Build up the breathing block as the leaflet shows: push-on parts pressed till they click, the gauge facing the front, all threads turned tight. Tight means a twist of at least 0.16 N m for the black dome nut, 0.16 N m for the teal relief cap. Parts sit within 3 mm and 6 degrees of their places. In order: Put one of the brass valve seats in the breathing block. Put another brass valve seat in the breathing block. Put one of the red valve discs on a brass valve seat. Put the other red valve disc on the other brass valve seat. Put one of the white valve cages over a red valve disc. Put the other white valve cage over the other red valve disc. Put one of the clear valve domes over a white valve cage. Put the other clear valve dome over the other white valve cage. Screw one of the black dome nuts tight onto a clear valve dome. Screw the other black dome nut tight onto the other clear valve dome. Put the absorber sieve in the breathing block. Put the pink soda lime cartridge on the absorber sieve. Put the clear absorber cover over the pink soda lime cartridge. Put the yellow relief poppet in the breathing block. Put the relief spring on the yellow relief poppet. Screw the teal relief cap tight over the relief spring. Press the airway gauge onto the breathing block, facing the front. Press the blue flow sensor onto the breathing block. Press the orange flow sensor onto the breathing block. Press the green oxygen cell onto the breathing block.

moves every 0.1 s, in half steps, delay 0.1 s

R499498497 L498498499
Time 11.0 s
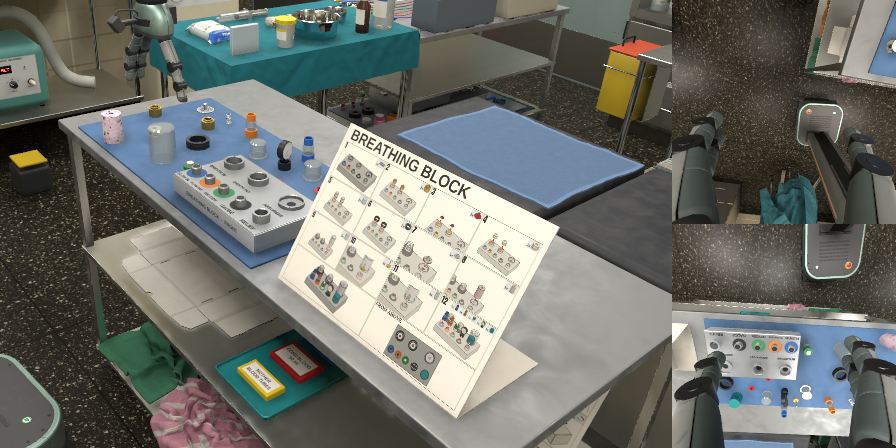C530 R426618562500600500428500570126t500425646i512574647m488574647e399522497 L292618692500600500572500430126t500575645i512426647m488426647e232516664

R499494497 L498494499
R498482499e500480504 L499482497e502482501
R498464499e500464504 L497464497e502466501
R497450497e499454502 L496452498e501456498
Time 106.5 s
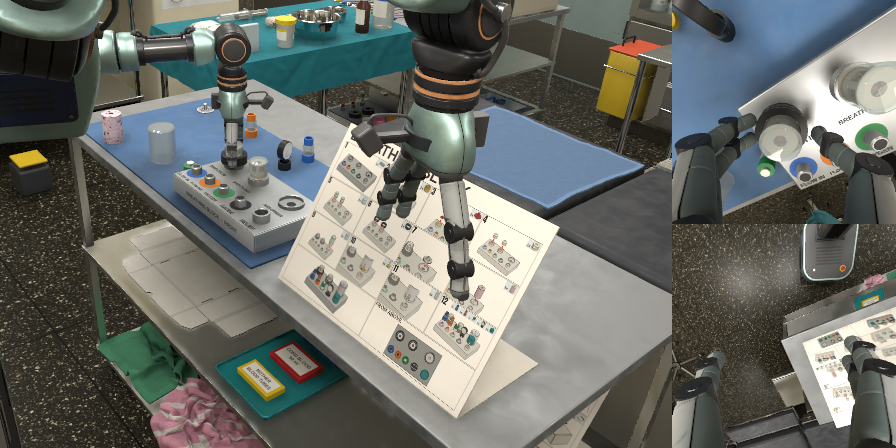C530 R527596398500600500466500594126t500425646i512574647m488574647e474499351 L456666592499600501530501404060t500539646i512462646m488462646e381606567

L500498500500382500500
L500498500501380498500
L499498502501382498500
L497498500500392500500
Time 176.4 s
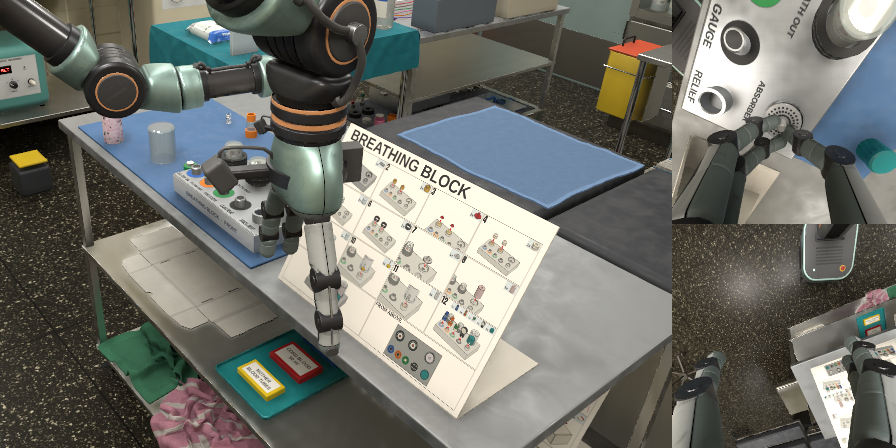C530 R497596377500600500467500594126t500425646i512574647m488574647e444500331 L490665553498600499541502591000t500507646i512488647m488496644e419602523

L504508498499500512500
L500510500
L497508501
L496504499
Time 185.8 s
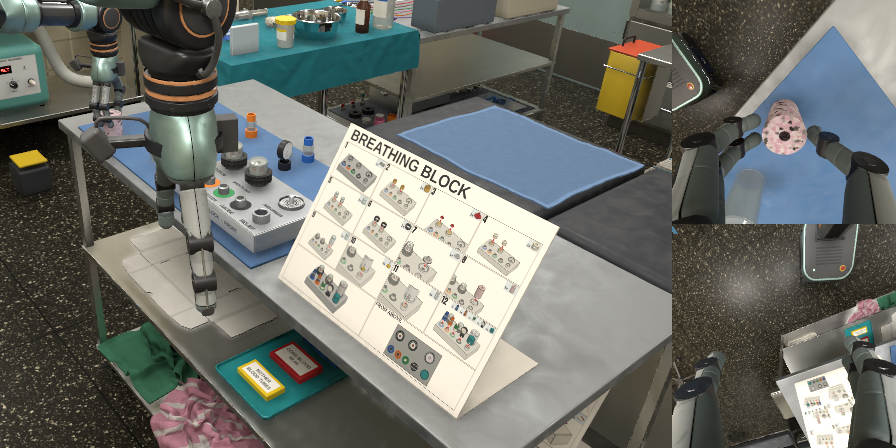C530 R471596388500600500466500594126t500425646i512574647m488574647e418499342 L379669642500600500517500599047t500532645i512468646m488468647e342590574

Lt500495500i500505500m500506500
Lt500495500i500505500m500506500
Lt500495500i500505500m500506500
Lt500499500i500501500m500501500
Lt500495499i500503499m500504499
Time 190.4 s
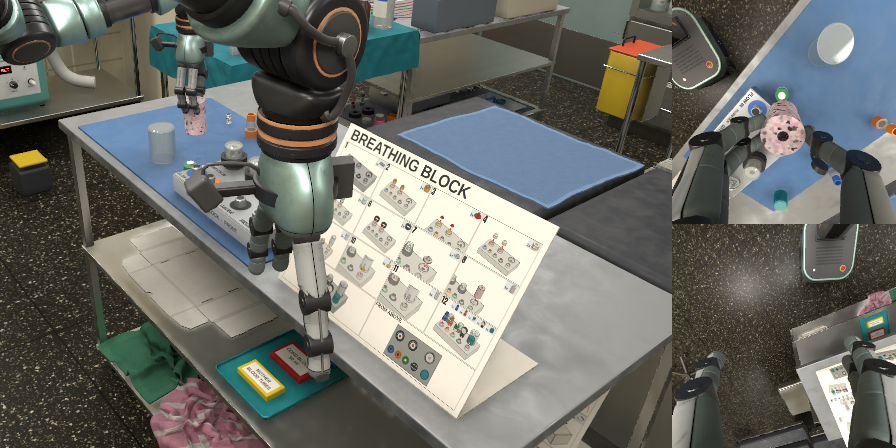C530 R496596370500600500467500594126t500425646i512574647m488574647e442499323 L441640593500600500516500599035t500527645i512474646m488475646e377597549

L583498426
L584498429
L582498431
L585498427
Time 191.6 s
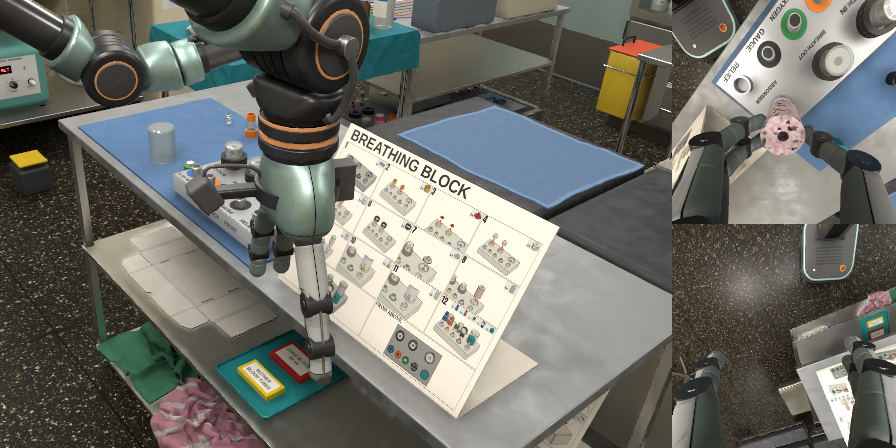C530 R496596369500600500467500594126t500425646i512574647m488574647e442500323 L489648553499600500516500599035t500527645i512474646m488475646e417598520

hold
hold
hold
L501502498501502503500t500483494i500514496m500512497
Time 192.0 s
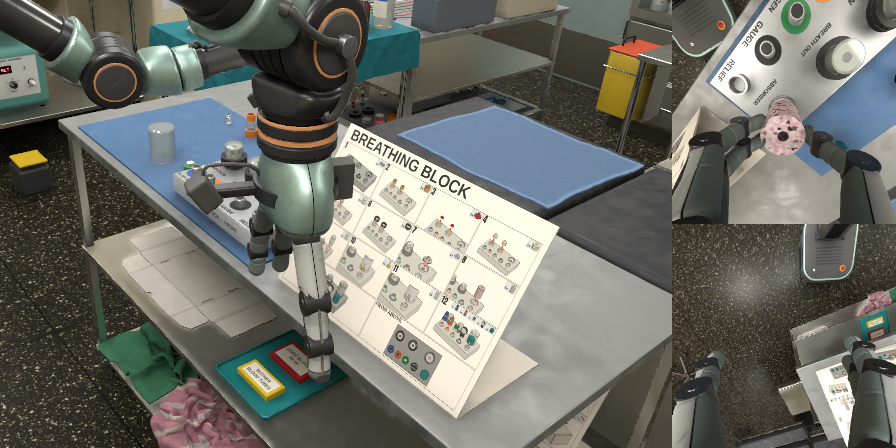C530 R495596369500600500467500594126t500425646i512574647m488574647e442500323 L489651554500600500516500599035t500527645i512474646m488475646e416599520

L502506497t500472488i500522492m500521493
L501510498501500503500t500465483i500529489m500527490
L499512502t500465483m500528490
L497516501i500529488
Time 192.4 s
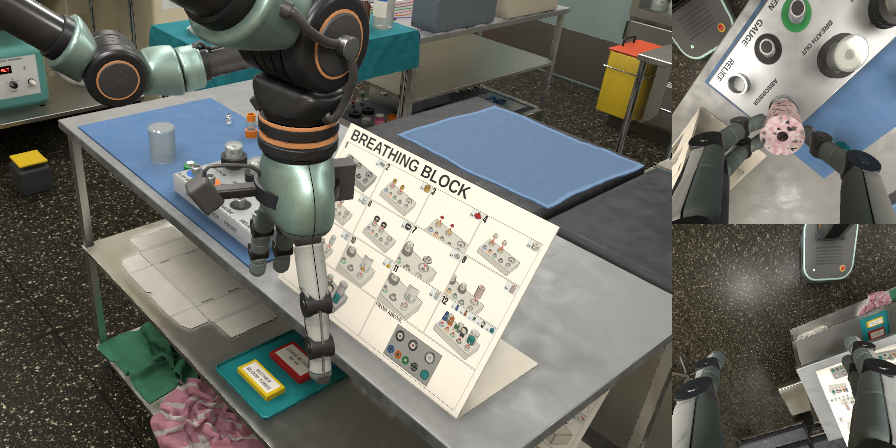C530 R496596369500600500467500594126t500425646i512574647m488574647e442500323 L489653553498600501517500599033t500525645i512474646m488475646e418597519

L496518499
L496518499
L497514501
L497516501
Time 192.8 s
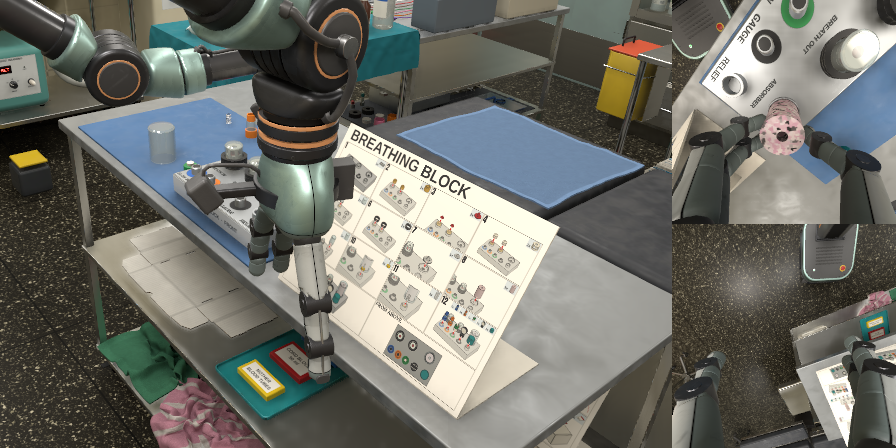C530 R496596369500600500467500594126t500425646i512574647m488574647e442500323 L489657553498600501517500599033t500525644i512474646m488476646e418597519

L496522499
L496528499
L496532499
L497534500i500528490m500528489
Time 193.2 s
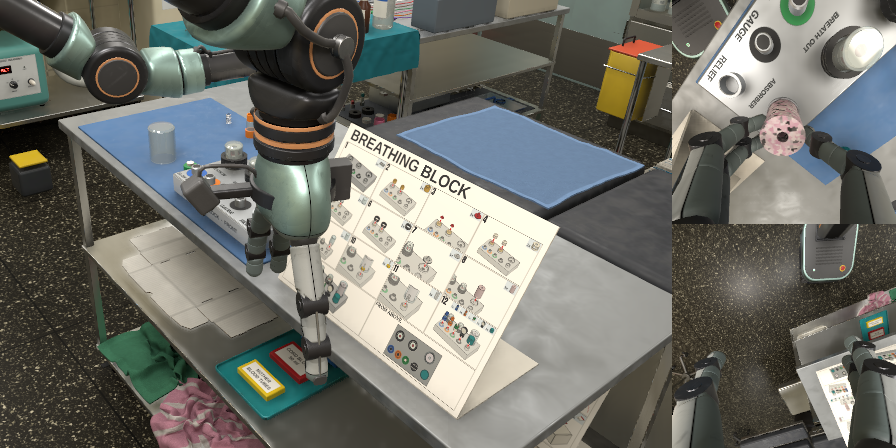C530 R495596369500600500467500594126t500425646i512574647m488574647e443499323 L489657554499600501517499599033t500525644i512474645m488476646e419596519

hold
L496524499
L496514499
L496506499
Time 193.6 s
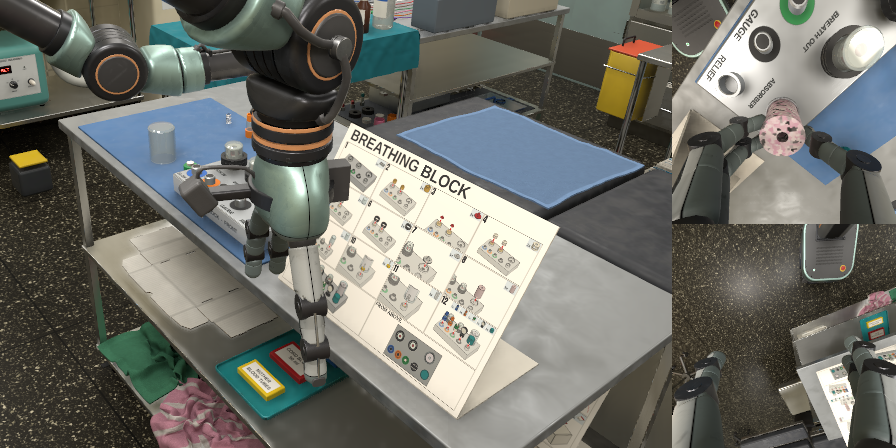C530 R495596369500600500467500594126t500425646i512574647m488574647e443499324 L489657554499600501517499599033t500525644i512474645m488476646e419596519

L496500499
hold
L497500498
hold
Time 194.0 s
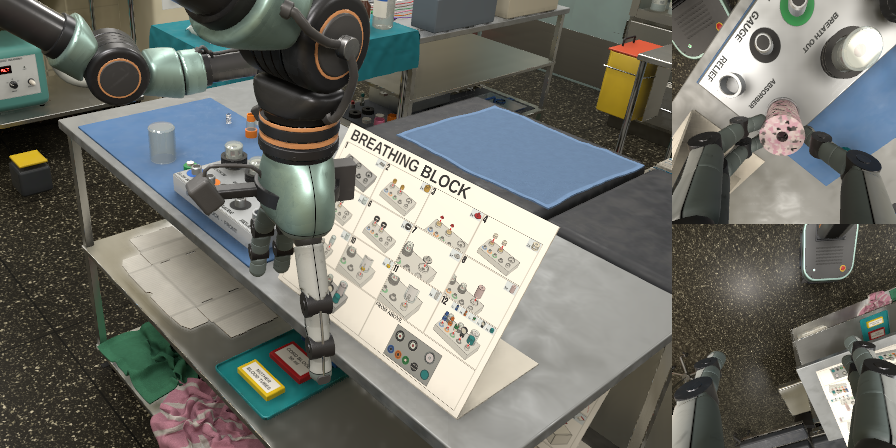C530 R496596369500600500467500594126t500425646i512574647m488574647e442500323 L490657554498600500517500599033t500525644i512474646m488476646e419597519

hold
L497498498
L497494498
hold
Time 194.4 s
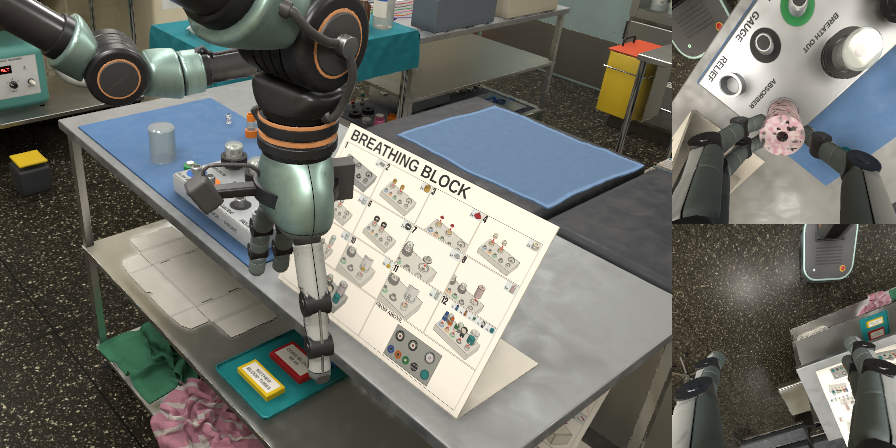C530 R496596369500600500467500594126t500425646i512574647m488574647e442500323 L489657553498600501517500599033t500525644i512474646m488476646e418597519

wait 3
L497496501t500474489i500522493m500522492
Lt500491497i500508498m500508498
Lt500501500i500499500m500499500
Lt500502500i500498500m500498500
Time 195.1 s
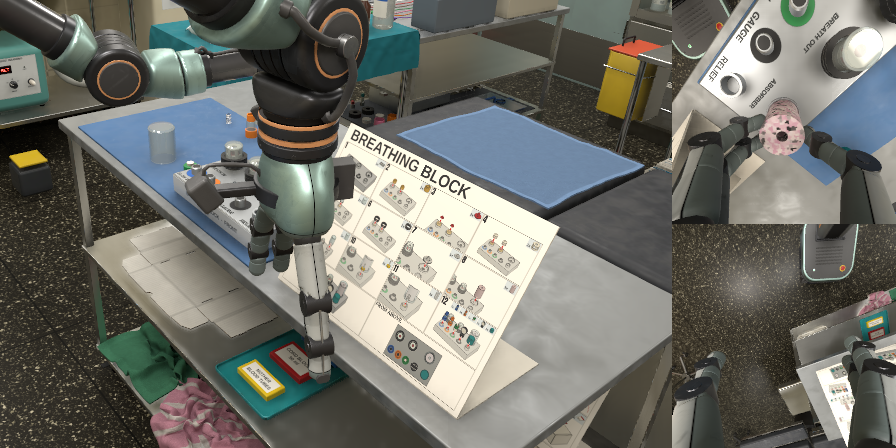C530 R496596369500600500467500594126t500425646i512574647m488574647e442500323 L489657553498600501517500599037t500527644i512472646m488474647e418597519

Lt500503500i500497500m500497500
Lt500503500i500496500m500496500
Lt500512501i500488500m500486500
Lt500518501i500483500m500481500
hold
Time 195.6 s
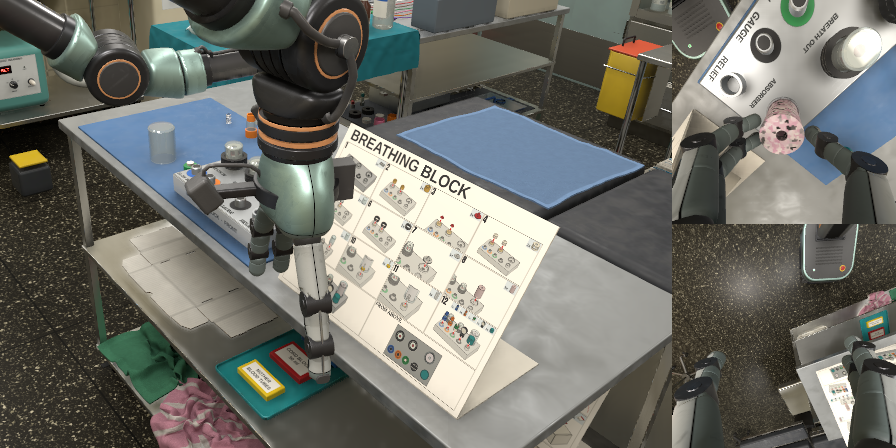C530 R496596369500600500467500594126t500425646i512574647m488574647e442500323 L489657553498600501517500599059t500538645i512461646m488462647e418597519

Li500492500
Lt500504500
Lm500499500
L496494499
L494470501499500497500
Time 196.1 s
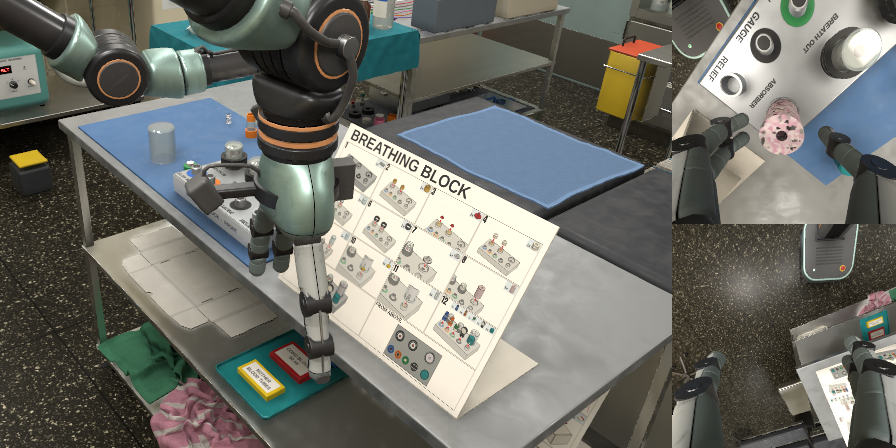C530 R496596369500600500467500594126t500425646i512574647m488574647e442500323 L489657553498600501517500599077t500547646i512454646m488453647e418597519

L487448508498502496500
L460452533498502496500
L433472558
L418488569
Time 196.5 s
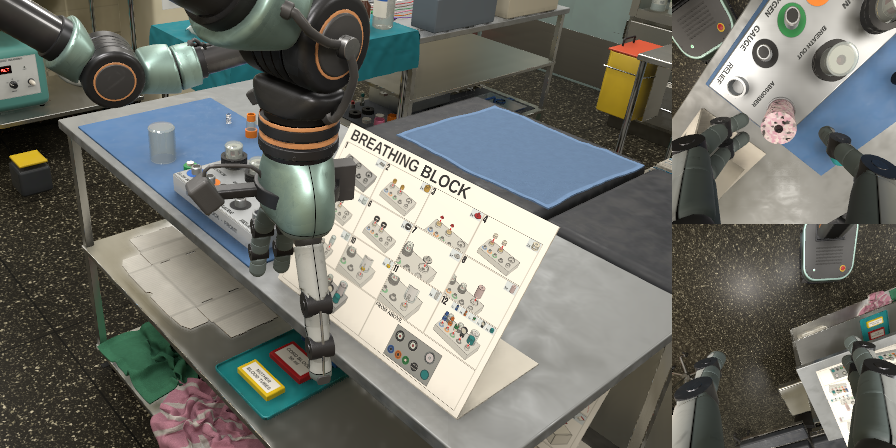C530 R496596369500600500467500594126t500425646i512574647m488574647e442500323 L484648558500600500518500598077t500548646i512454646m488453647e411601524

L416494571
L415500573
L419500571
L419498571
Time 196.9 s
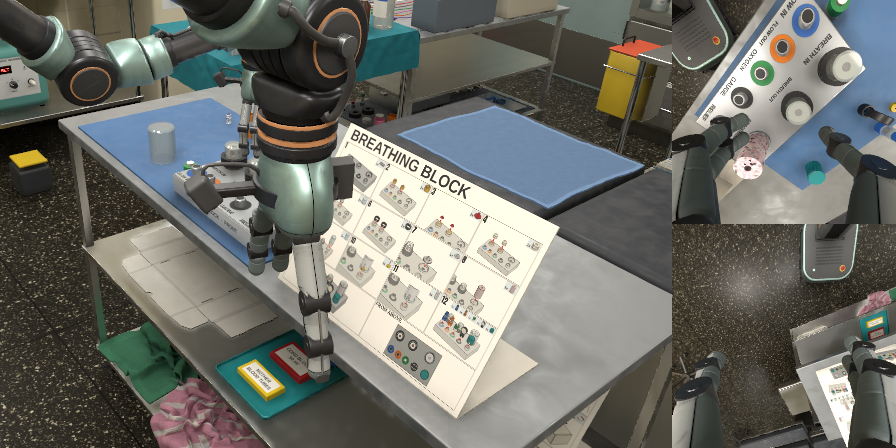C530 R495596369500600500467500594126t500425646i512574647m488574647e442500323 L467648573500600500518500598077t500548646i512454646m488453647e397602536

L418498569
L418500569
L418498569
L417498571
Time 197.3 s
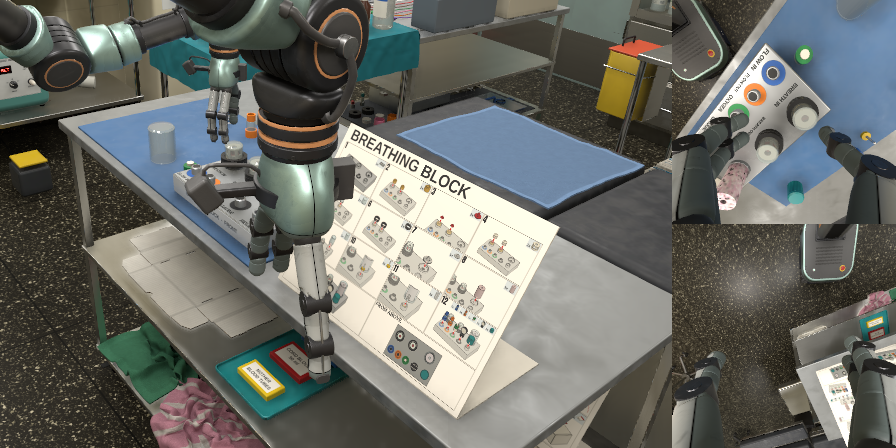C530 R496596369500600500467500594126t500425646i512574647m488574647e442500323 L450648588500600500518500598077t500548646i512454646m488453647e382599546

L419500571
L416502571
L418504569
L418510569
